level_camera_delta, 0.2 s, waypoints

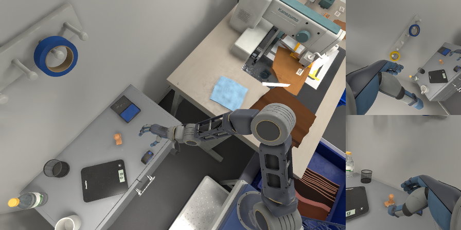R -37 876 199, -59 75 -30, -71 -30 63, 56, tips 13 5 105, 18 74 106, 4 73 106, -11 74 102. L -60 306 -138, 0 100 0, 79 0 -62, 81, tips 13 10 103, 18 -89 104, 3 -89 105, -11 -90 102. Camera 1895, 9 94 34, 100 -9 0

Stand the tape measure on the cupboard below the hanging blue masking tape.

R514537492483497495501t500500500i500500500m500500500r500500500
